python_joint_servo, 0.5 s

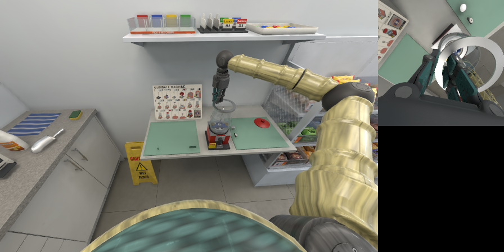R joints 103 58 84 99 97 94 111, 756 -361 330, 0 -1 -100, -94 -33 0, 19. Torso joints 769. Base. Head -14 44. Camera 130 -20 762, 70 -17 -70, -24 -97 0
arm.servo_j([1.798, 1.013, 1.469, 1.723, 1.699, 1.648, 1.945])
arm.gripper.move(0.019)
torso.move(0.769)
base.move(0.000, 0.000, 0.000)
head.move(-0.242, 0.768)

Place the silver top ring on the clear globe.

arm.servo_j([1.725, 1.023, 1.462, 1.740, 1.652, 1.582, 1.950])
arm.gripper.move(0.009)
